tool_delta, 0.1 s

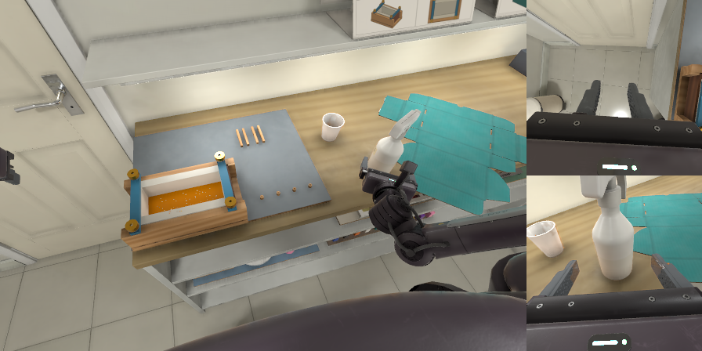R 342 563 438, 34 34 88, 93 0 -36, 106. L -503 396 278, -35 87 34, 92 26 29, 39. Base. Head -16 54. Camera 654, 0 81 59, 100 0 0

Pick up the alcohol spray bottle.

R500500504500500500500 L500500500 B500500500
